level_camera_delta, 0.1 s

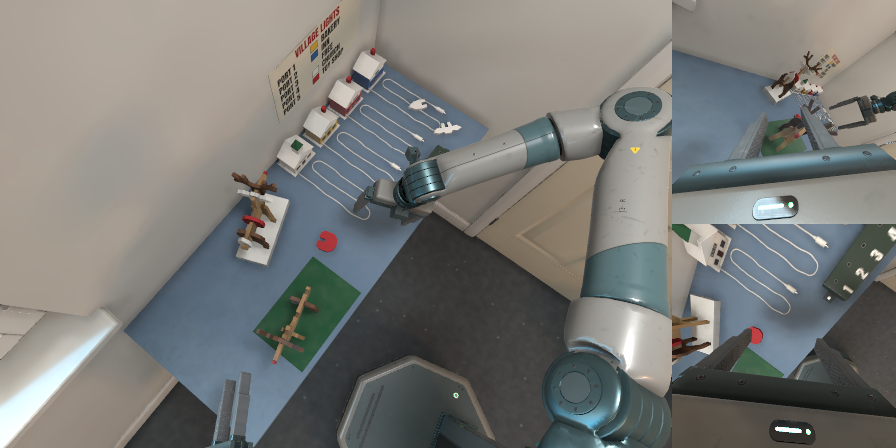R 119 963 330, -22 97 8, 95 23 -20, 118. L -205 920 -64, 1 33 94, 59 -76 26, 62. Base. Camera 1119, 1 95 30, 100 -1 0

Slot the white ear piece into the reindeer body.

R542514552517495498500 L500500500 B500500500
